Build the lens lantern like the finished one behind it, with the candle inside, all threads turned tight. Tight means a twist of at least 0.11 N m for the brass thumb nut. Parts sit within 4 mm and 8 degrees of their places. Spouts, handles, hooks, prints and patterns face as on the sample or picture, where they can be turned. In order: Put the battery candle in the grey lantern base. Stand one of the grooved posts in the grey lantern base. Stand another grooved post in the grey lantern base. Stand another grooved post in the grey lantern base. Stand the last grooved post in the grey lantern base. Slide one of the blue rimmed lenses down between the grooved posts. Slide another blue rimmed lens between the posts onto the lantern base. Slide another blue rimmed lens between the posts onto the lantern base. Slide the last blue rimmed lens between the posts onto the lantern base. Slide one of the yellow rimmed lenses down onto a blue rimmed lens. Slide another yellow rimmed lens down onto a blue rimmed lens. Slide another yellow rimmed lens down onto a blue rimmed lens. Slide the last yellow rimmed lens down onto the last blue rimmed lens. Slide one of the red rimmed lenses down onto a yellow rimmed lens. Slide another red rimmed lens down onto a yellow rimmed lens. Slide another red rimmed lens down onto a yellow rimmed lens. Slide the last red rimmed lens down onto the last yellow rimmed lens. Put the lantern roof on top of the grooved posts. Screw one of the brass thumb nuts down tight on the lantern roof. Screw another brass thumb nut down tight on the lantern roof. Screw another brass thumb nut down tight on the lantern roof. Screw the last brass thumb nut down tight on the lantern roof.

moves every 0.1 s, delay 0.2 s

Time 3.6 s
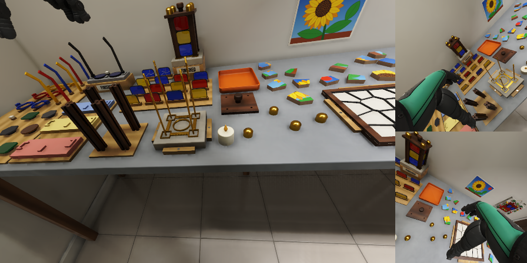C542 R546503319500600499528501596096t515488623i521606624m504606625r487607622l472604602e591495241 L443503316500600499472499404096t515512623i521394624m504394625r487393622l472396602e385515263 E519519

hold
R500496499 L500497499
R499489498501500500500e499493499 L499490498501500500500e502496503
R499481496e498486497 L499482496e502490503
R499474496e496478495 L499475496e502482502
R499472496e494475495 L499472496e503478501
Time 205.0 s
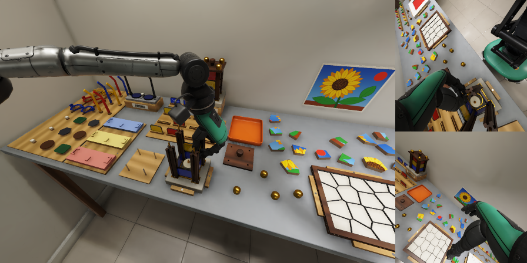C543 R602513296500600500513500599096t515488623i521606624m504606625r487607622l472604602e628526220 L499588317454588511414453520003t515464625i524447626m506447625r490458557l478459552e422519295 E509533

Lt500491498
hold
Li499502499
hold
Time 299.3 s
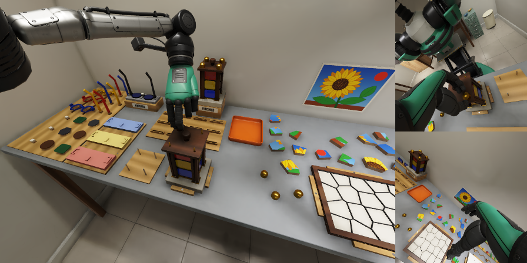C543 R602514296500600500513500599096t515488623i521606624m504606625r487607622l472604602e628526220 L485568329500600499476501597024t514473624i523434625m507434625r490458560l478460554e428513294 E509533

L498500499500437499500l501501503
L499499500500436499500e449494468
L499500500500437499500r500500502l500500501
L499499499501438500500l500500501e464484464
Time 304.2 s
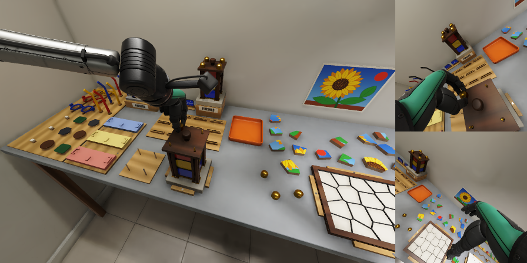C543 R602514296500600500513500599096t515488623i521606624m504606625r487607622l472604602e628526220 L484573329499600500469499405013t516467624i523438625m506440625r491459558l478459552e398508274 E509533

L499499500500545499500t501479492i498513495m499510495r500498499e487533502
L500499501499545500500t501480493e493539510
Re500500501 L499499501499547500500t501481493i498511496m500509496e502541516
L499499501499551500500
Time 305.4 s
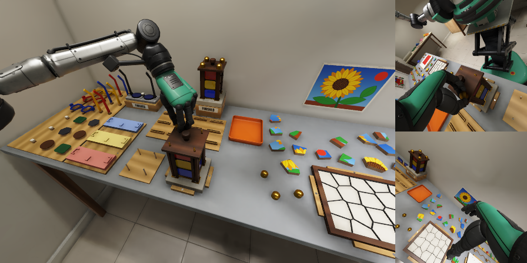C543 R602514296500600500513500599096t515488623i521606624m504606625r487607622l472604602e628526220 L485572329501600500458501591013t514467624i524439625m507440624r490457556l478458551e420530296 E509533

L500500498501556502500i498515495m500508496e542460502
L499499499501551502500e535454495
L498499499501543501500e526464493
L498499499500531501500t502486496i497510497m499505498
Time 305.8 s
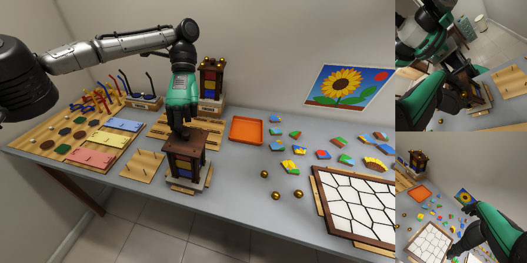C543 R602514296500600500513500599096t515488623i521606624m504606625r487607622l472604602e628526220 L485572329501600499526501596013t515468624i524439625m507441624r490457556l478458551e436518298 E509533

L499499500500516501500t502487496i497508497m499504498e506490496
L499499500t503485496i498509497
Lt503486496i499508497
L499499499500500500500t503484495i499510496m500505498
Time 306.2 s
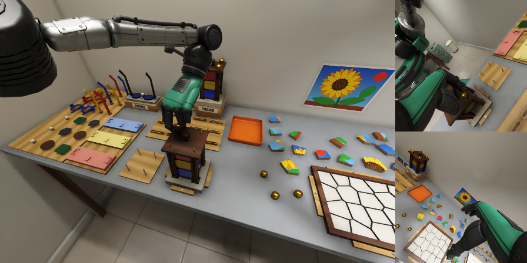C543 R602514296500600500513500599096t515488623i521606624m504606625r487607622l472604602e628526220 L485572329500600499559501581014t514469624i523439625m506441624r490457556l478458551e440513297 E509533

Lt503481494i498511496m500506497
L499499500t502488497i498507498m500503499
L499496500t501495499i499502500m500501500
L500492500500498500500t500501500i500499500m500499500e501495498
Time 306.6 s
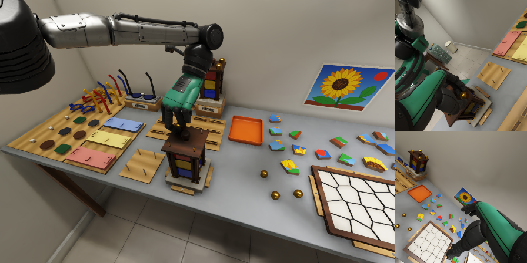C543 R602514296500600500513500599096t515488623i521606624m504606625r487607622l472604602e628526220 L485572329500600499559501581014t514469624i524439625m506441624r490457556l478458551e440513297 E509533

L500490500500488500500t500501500m500499500e499494497
Re500499498 L500490500501474500500t500501499i500498499m500499499e494497498
L500495500500458500500t500504500i500495500m500495500r500501502l500501501e485502499
L500496501500445499500t501503500r500503503l501503503e474500497
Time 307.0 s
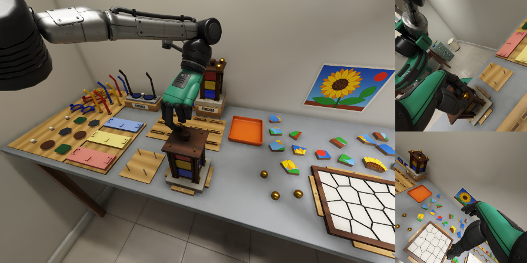C543 R602514296500600500513500599096t515488623i521606624m504606625r487607622l472604602e628526220 L485569329500600499539501592017t514470624i524437625m506439624r490457556l478458551e440511296 E509533

L499500501500439499500m500496501r500501505l500501504e460508496
L498501500500437499500r500501503l500501503e447515493
L499499500500437499500r500500502l500499504e440518487
L499499500500436499500m500499500r500500502l501501504
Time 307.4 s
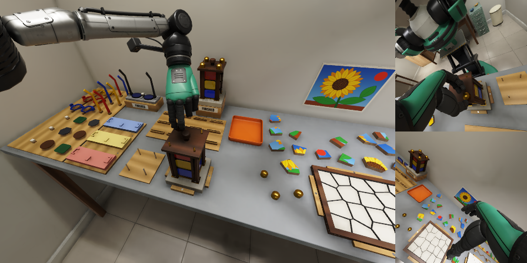C543 R602514296500600500513500599096t515488623i521606624m504606625r487607622l472604602e628526220 L485569329500600499457500590024t514473624i524433625m506434625r490459561l478460555e425514294 E509533

L499499499500437499500r500500502l501501504e446501472
L499499499500437499500r500500502e451492466
L499499499500438499500r500500502
L500498499501439499500r500500502e469482465
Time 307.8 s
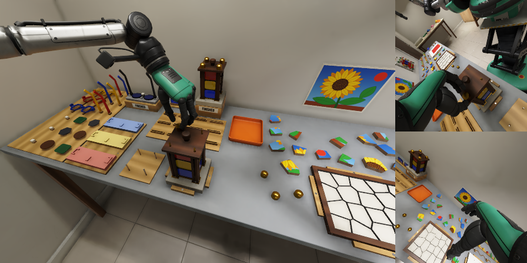C543 R602514296500600500513500599096t515488623i521606624m504606625r487607622l472604602e628526220 L484569329499600499403500525025t514473624i524433625m506433625r490459563l479461559e404515284 E509533

L500500499501445499500r500500502
L501499499501451499500e493469474
L501499499501455499500
L501499499501457500500e510467485
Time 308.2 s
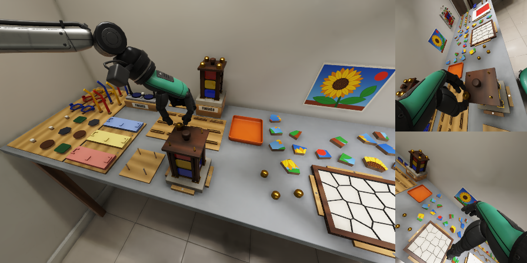C543 R602513296500600500513500599096t515488623i521606624m504606625r487607622l472604602e628526220 L484569330500600499409499459025t515473624i524433625m506433625r490459565l479461559e396507272 E509533

L500500498500459500500e509482494
L500500499500460500500e508494503
L500500500500456500500e511502513
L501501501500450500500e517509524
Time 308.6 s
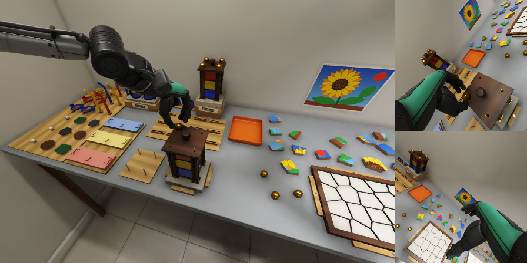C543 R602514296500600500513500599096t515488623i521606624m504606625r487607622l472604602e628526220 L484569330500600499447499415025t515473624i524433625m506433625r490459565l479461559e399498269 E509533

L502500501500444500500e530503529
L502500500500440500500
L502499500500438500500e557482523
L501500499500437501500
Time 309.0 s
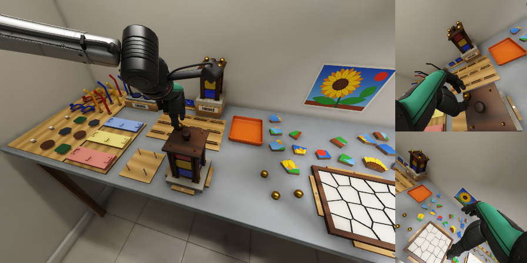C543 R602514296500600500513500599096t515488623i521606624m504606625r487607622l472604602e628526220 L484569330501600500529500404025t515473624i524433625m506433625r490459565l479461559e410498278 E509533

L501499499499436501500e558493518
L501501499499436501500e555497514
L501501499499436500500e549502511
L501500499499437500500
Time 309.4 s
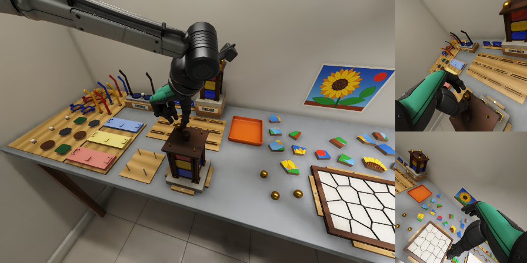C543 R602514296500600500513500599096t515488623i521606624m504606625r487607622l472604602e628526220 L485569329500600500592500462025t515473624i524433625m506433625r490459565l479461559e432495286 E509533

L500501499499443500500
L500504499499454500500e519512509
L499506499500469500500
L499507499500485500500
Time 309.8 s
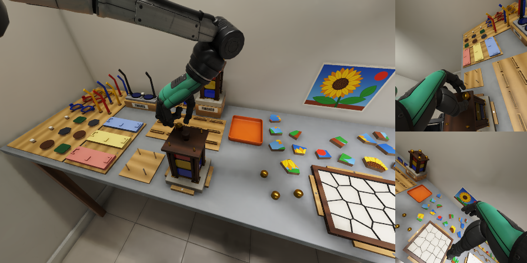C543 R602514296500600500513500599096t515488623i521606624m504606625r487607622l472604602e628526220 L485570329500600499594500533025t515473624i524433625m506433625r490459565l479461559e444499290 E509533

L499506499
L500503500
hold
hold
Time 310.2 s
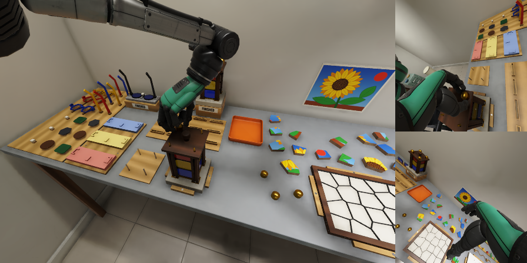C543 R602514296500600500513500599096t515488623i521606624m504606625r487607622l472604602e628526220 L485572329500600499592501540025t515473624i524433625m506433625r490459565l479461559e445501291 E509533

hold
L500501500t500496500i500505500m500505500
L500502500
L499502500i500505500m500505500
L499501500500502500500t500501500i500501500m501500500
L500500500500513500500t502489497i499505498m500504498r500500499l500500499e499494496
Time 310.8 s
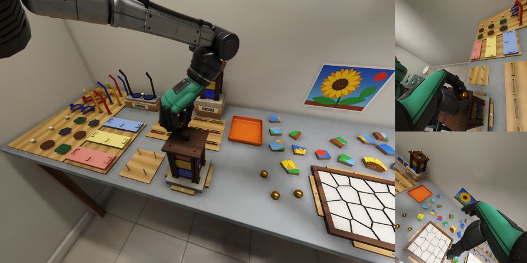C543 R602514296500600500513500599096t515488623i521606624m504606625r487607622l472604602e628526220 L485572329500600499592501540018t514470624i524438626m506438625r490459565l479461559e445501291 E509533

L500500500500526500500t503477492i498511496m500509495r500500497l500500497
L500500500500541500500t504470487i498515494m499514493l501500497
L500499500500551500500m499512495r500500497e480485489
L500499500500556500500t503472488i497515495m499513495r500500497l501499497
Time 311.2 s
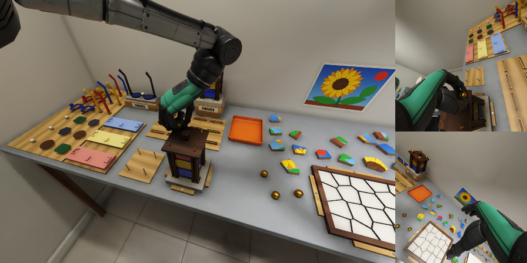C543 R602514296500600500513500599096t515488623i521606624m504606625r487607622l472604602e628526220 L485572329500600499600500499013t515467623i524439625m506440624r490459563l479461557e443498289 E509533

L499499500500557500500m500513494
L499499500500558500500r500500497l500500498e457492485
L499499500500558500500t502474489m500512494r500499497l500500498
L500499500500558500500t502475490i498514495m500511495l500500498e442514488
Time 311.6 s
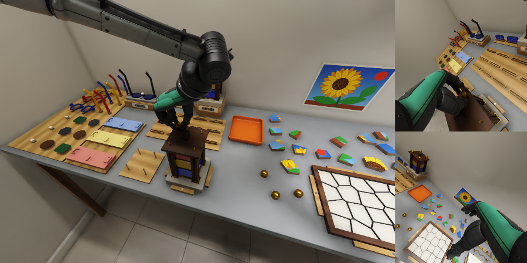C543 R602513296500600500513500599096t515488623i521606624m504606625r487607622l472604602e628526220 L484572329499600500576500435013t515467623i523439625m506440624r490459560l479460554e430493284 E509533

L500499501500558499500t502476491i498513495m500510495r499499498l500499498
L499499500500558499500t502478491r499499498
L500499500500557499500t502478492i498512496m500510496l500499499e446538484
L500499500500554500500t501479492r500499499l500499499
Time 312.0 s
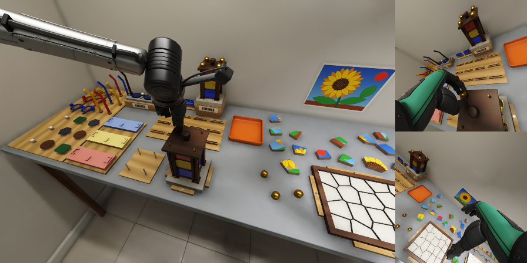C543 R602514296500600500513500599096t515488623i521606624m504606625r487607622l472604602e628526220 L484573330500600500505500400013t515467623i524439625m506440624r490458557l479460552e407501278 E509533

L500499500500551500500
L500499500501548500500
L500499500500546499500
L500499500500545499500e493527504
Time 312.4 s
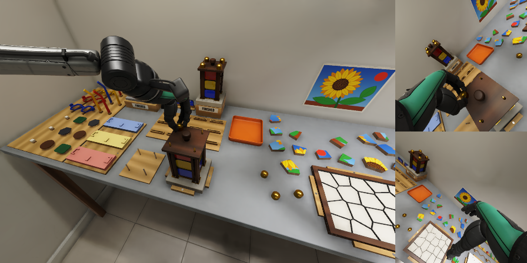C543 R602514296500600500513500599096t515488623i521606624m504606625r487607622l472604602e628526220 L484573330499600500437499422013t515467623i525439625m506440625r490457556l478459551e394514273 E509533

Re500500502 L500499500500547500500e500534513
L500499500500549500500t501480493i497511496m499509496l500499500
L501499500500546500500m499508496
L501499500500539500500t499481493
